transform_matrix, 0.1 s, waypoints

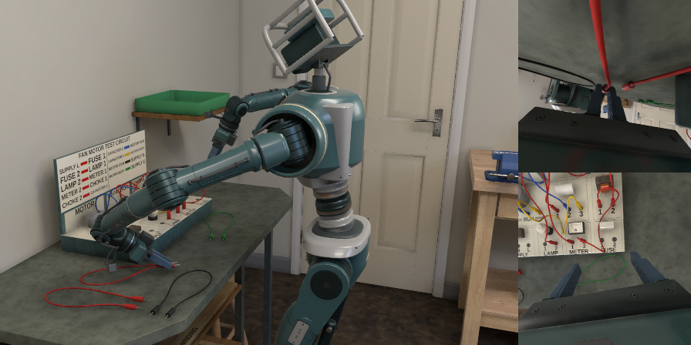R 456 -254 223, 42 6 -91, 14 -99 0, 90. L 404 204 28, -62 -49 -61, 61 -79 2, 11. Base. Camera -291 1482 701, 30 -91 -27, -95 -32 1
right matrix: 0.897 0.140 0.418 0.456 0.126 -0.990 0.062 -0.254 0.423 -0.003 -0.906 0.223; gripper: 0.090
left matrix: 0.495 0.607 -0.621 0.404 0.355 -0.794 -0.493 0.204 -0.793 0.023 -0.609 0.028; gripper: 0.011
base: 0.000 0.000 0.000

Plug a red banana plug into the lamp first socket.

right matrix: 0.899 0.129 0.418 0.449 0.117 -0.992 0.055 -0.238 0.421 -0.001 -0.907 0.218
left matrix: 0.594 0.581 -0.556 0.404 0.377 -0.812 -0.446 0.204 -0.711 0.055 -0.701 0.066; gripper: 0.000
